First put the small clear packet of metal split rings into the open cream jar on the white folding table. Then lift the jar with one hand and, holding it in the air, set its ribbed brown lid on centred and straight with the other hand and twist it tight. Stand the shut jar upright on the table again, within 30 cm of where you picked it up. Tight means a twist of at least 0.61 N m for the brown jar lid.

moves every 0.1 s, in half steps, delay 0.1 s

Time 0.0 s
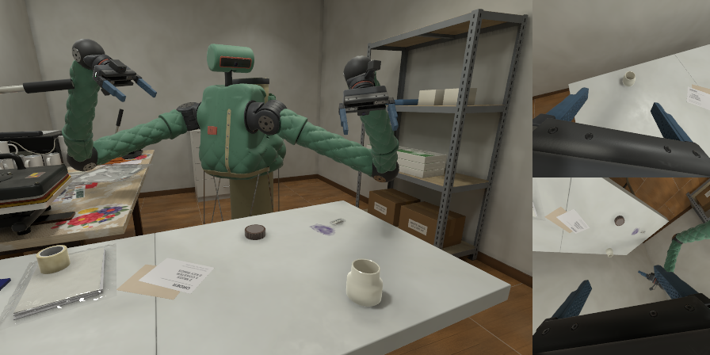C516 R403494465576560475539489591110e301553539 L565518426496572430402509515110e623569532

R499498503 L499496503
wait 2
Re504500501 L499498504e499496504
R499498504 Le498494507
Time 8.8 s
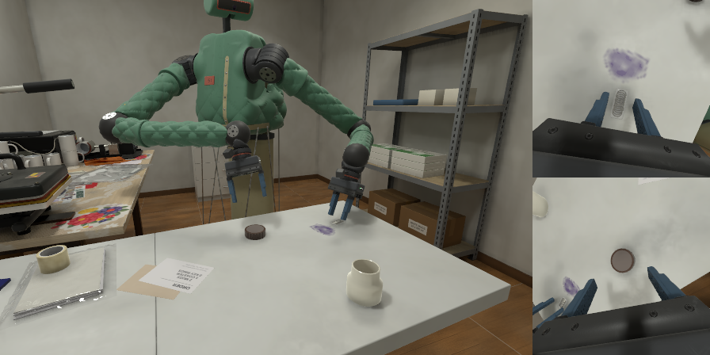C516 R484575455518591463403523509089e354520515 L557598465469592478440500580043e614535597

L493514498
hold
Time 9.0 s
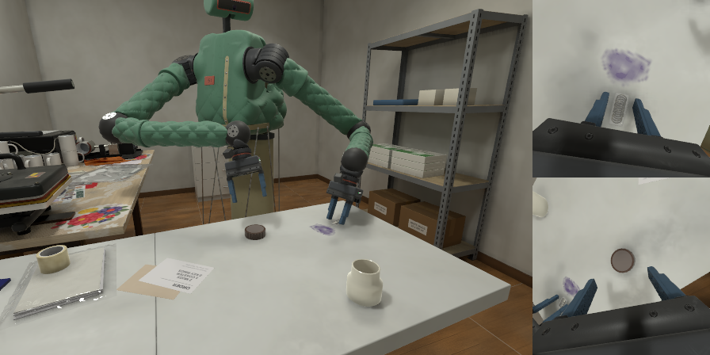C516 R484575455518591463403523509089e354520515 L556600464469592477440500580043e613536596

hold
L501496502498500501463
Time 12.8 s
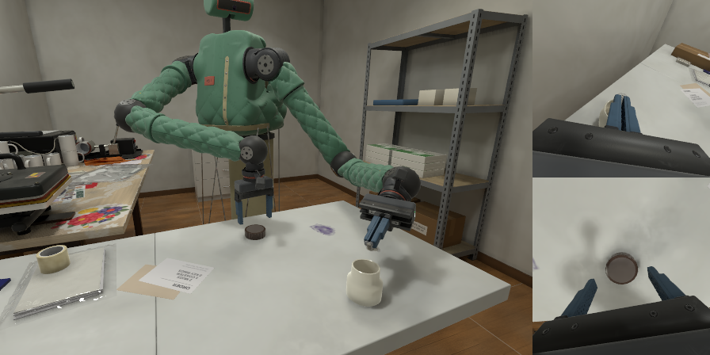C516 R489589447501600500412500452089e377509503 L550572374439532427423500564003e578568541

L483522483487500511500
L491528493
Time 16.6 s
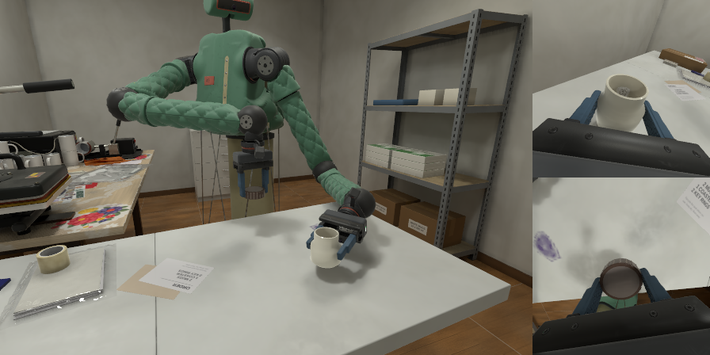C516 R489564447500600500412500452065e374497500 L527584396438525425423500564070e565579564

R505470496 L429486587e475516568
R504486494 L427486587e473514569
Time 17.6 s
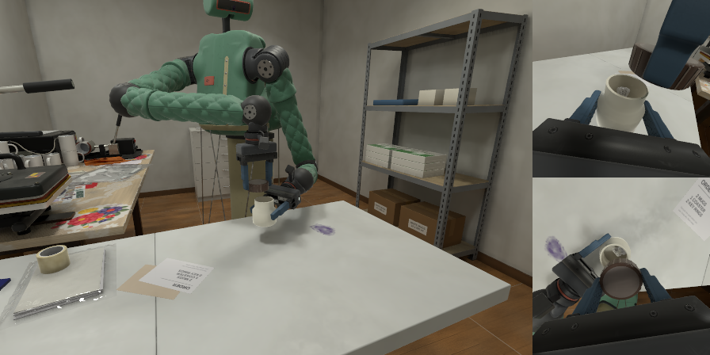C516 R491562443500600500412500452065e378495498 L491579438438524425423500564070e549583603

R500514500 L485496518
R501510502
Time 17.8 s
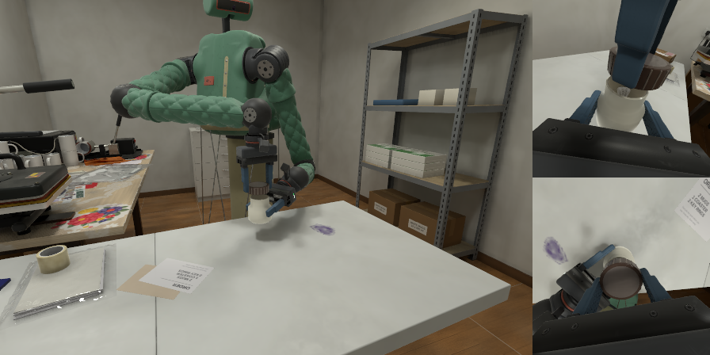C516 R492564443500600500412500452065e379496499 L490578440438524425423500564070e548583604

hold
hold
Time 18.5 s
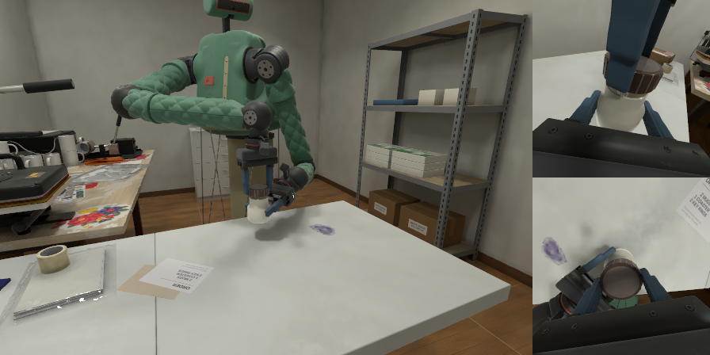C516 R492564443500600500412500452065e379496499 L490579441438524426423500564070e548583604

hold
R499498503
R501502504
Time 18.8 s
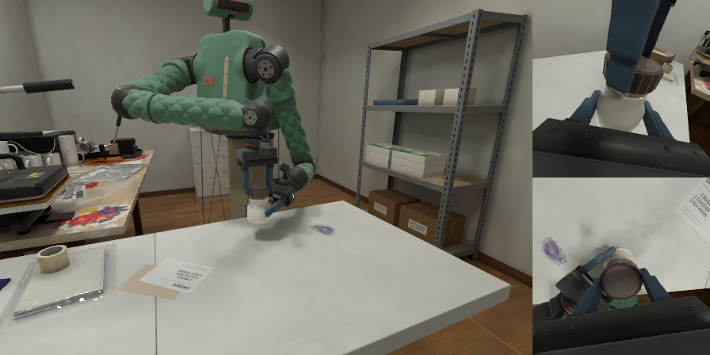C516 R492564443500600500412500452065e379497499 L490579441438524426423500564070e548583604

R502504506
R501506504
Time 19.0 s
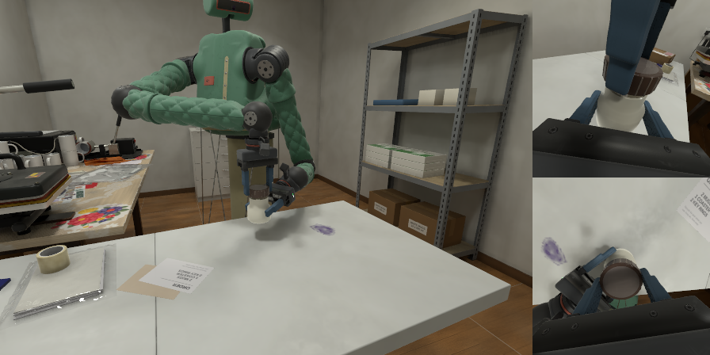C516 R492565443500600500412500452065e379497499 L490579441438524426423500564070e548583604

R499506503
R499506503
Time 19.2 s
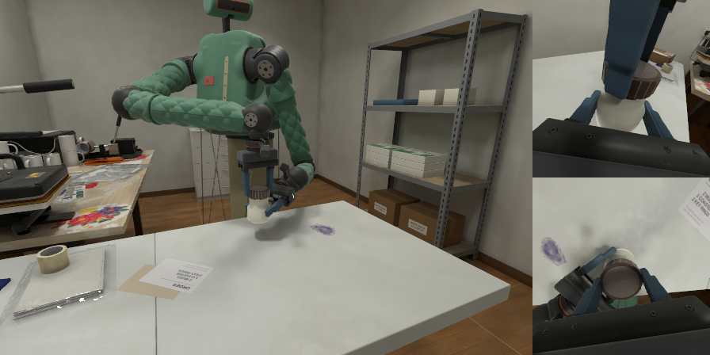C516 R492566443500600500412500452065e379497499 L490579441438524426423500564070e548583604

R499506504
R499508504
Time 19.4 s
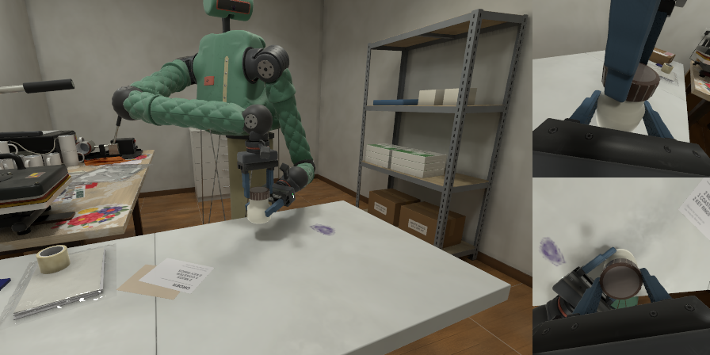C516 R492567443500600500412500452065e379498499 L490579441438524426423500564070e548583604

R499508503
R499506503
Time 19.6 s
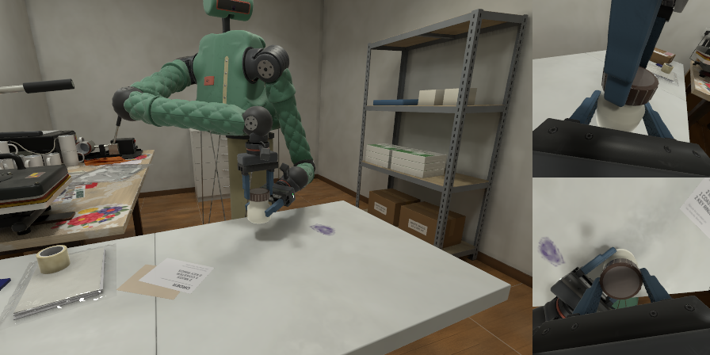C516 R492569443500600500412500452065e380498499 L490579441438524426423500564070e548583604

R499506503
R499506503
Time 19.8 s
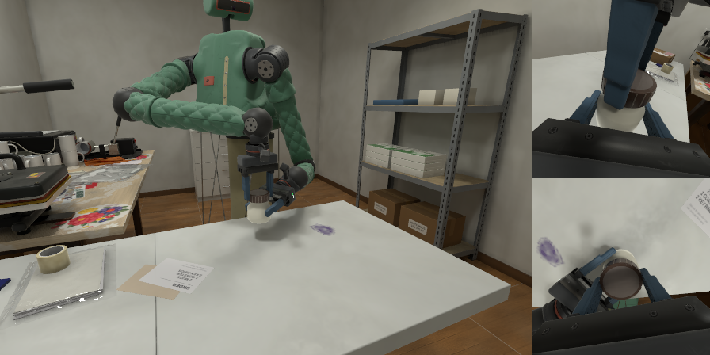C516 R492569443500600500412500452065e380499499 L490579441438524426423500564070e548583604

R501506502
R501508502
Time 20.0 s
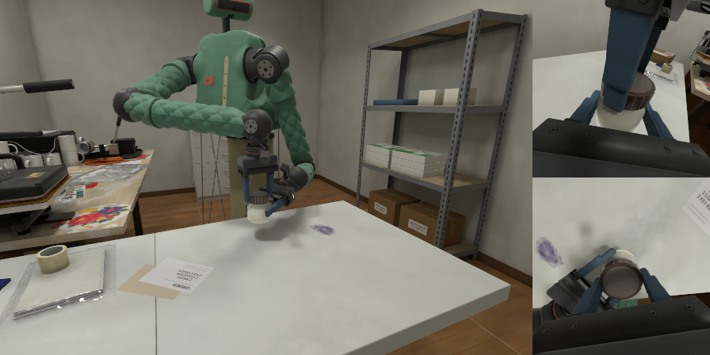C516 R492570443500600500412500452065e380499499 L490579441438524426423500564070e548583604

R499506503
R499496503
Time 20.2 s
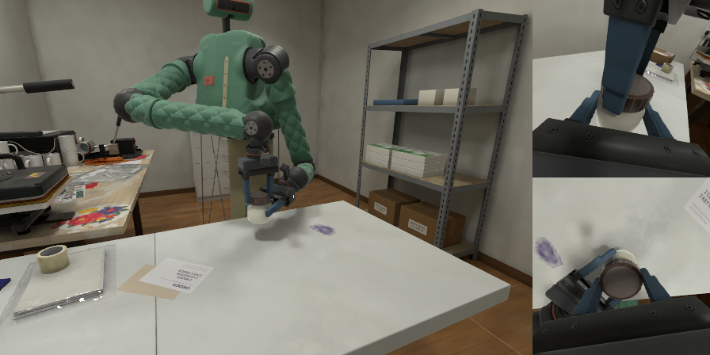C516 R492571443500600501412500452065e380500499 L490579440438524426423500564070e548583604

hold
hold
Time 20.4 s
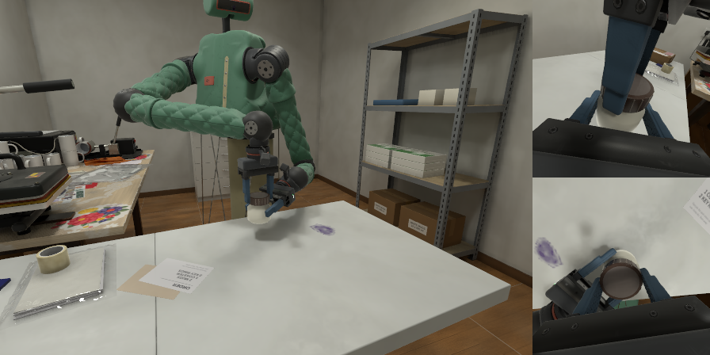C516 R492571443500600500412500452065e380499499 L490579440438524425423500564070e548583604

R499496503
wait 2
R498496501500530500500
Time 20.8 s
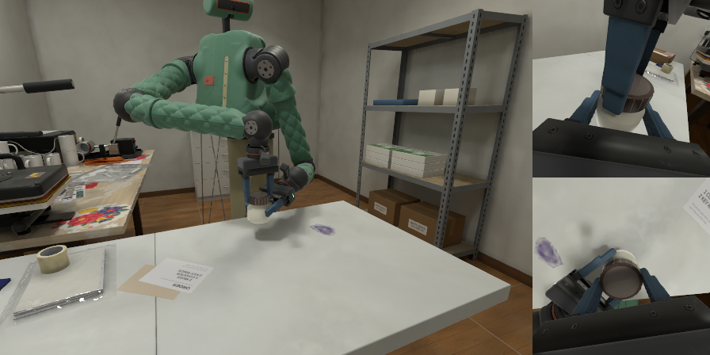C516 R492571443500600500412500452065e380499499 L490579440438524425423500564070e548583604

R498496501500562500500
R499496503498590501500
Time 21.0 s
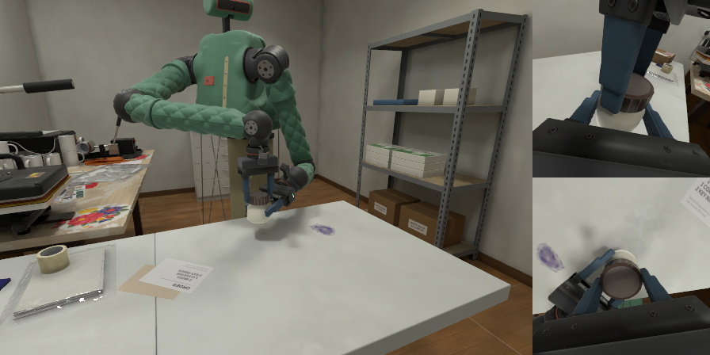C516 R492571443500600501404500471065e380501500 L490579440438524426423500564070e548583604

R499496503498606501500e508536512
R499496503500612500500
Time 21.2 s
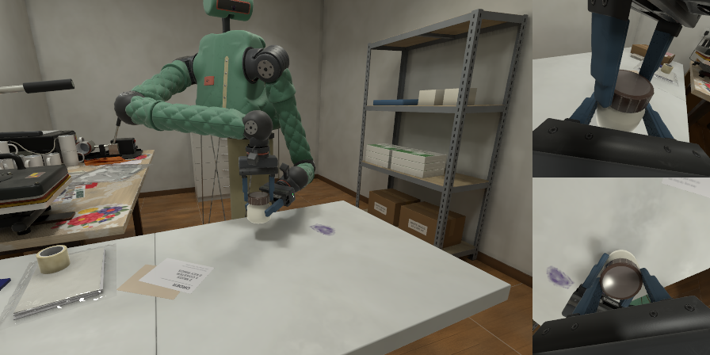C516 R492571443500600500400500509065e380504501 L490578440438524426423500564070e548583604

R499498503500614500500
R498496501498614501500e514538514
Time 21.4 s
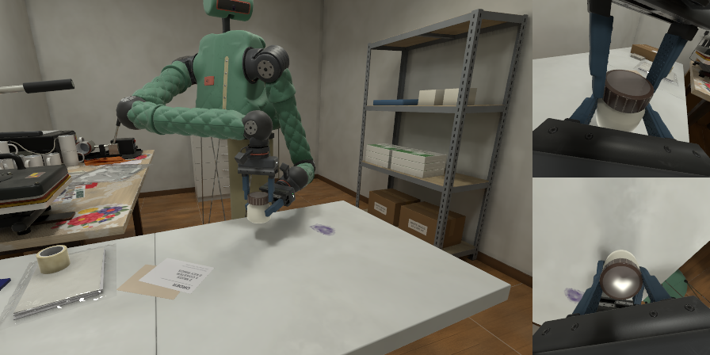C516 R492571443500600501413500549065e381508502 L490578440438524426423500564070e548583604

R499496503498612501500
R499496503498614501500
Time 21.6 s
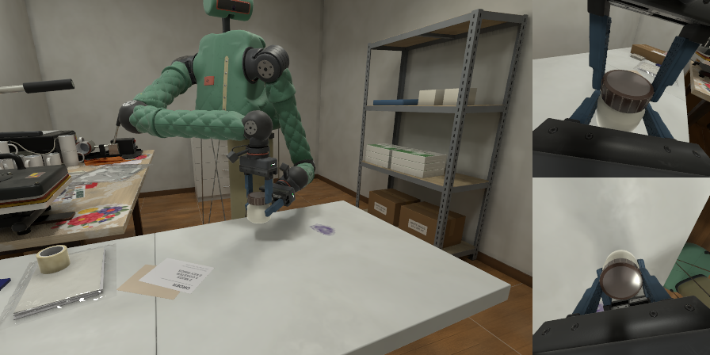C516 R492571443500600500438500579065e381512504 L490578440438524426423500564070e548583604

R499496503498616501500e517544517
R499496503500618500500
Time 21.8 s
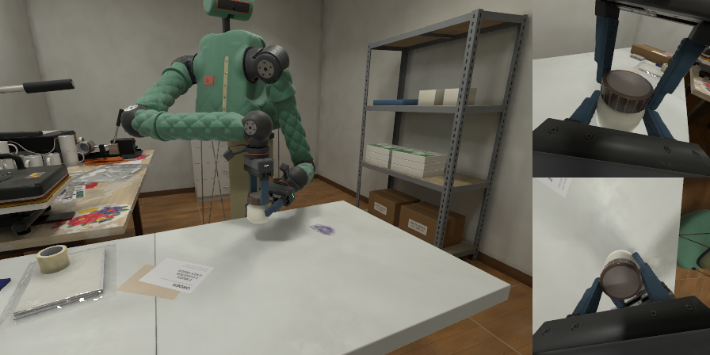C516 R492571443500600500476500597065e382516506 L490578441438524426423500564070e548583604

R499496503500616500500 L501498502
R498494501500614500500e524542521
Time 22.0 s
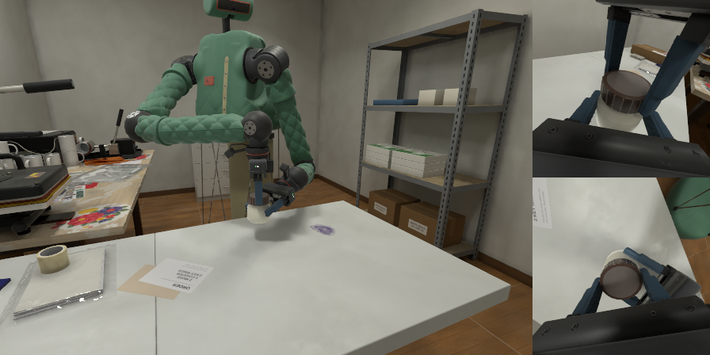C516 R492571443500600500508500600065e383519507 L490578441438524426423500564070e548583604

R499496503500614500500
R499496503501614502500e530546524
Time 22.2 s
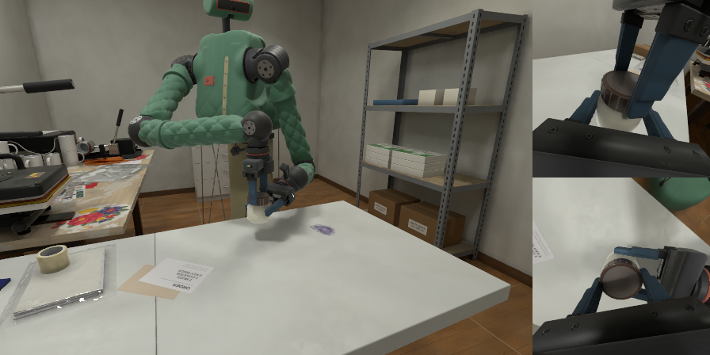C516 R492571443501600500547499588065e384523509 L490578440438524426423500564070e549583604

R499496503501614502500
R499494503501616502500e535548528
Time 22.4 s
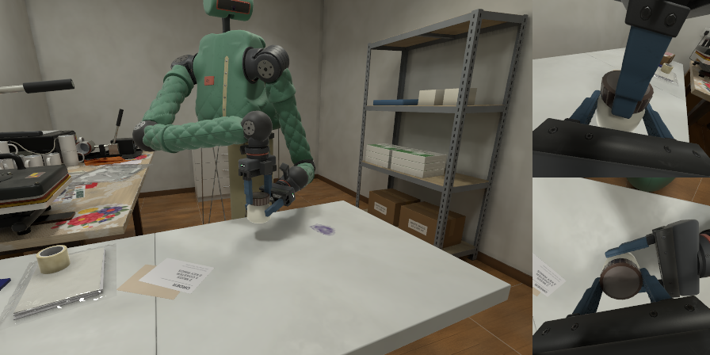C516 R492571443500600500584500554065e388531513 L490578441438524426423500564070e548583604

R499494503498616501500
R498496505500614500500
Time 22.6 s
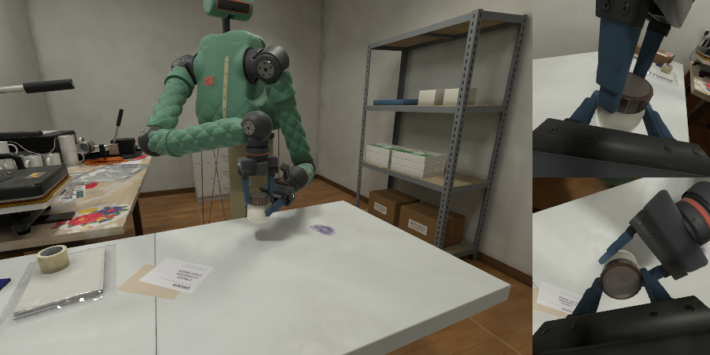C516 R492571443500600500599500516065e391536516 L490578440438524426423500564070e548583604

R497494503500614500500
R499494503501604502500e519508506
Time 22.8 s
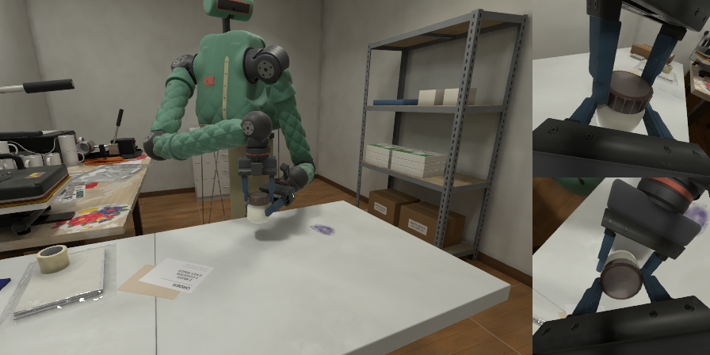C516 R492571443501600500599499485065e392538518 L490578441438524426423500564070e549583604

R499494503501594502500e493472479
R499494503500574500500e478454467
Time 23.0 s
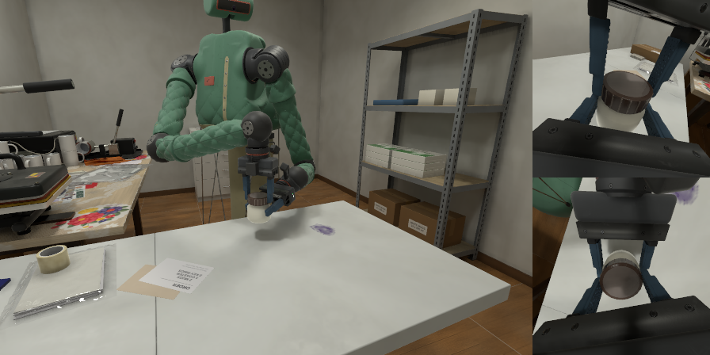C516 R492571443500600500582500443065e393539518 L490578441438524426423500564070e549583604

R499494503500556500500e479454471
R499492504500542500500e486460473
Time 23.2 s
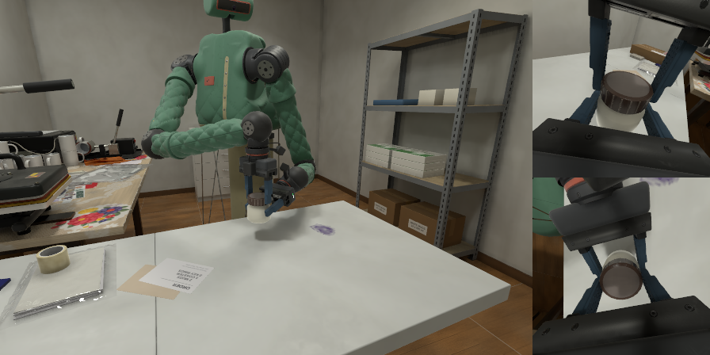C516 R492571443500600500572500431065e391537517 L489578440437524426424500565070e549583604

R499492504500532500500e490466478
R499492503500520500500e497480486
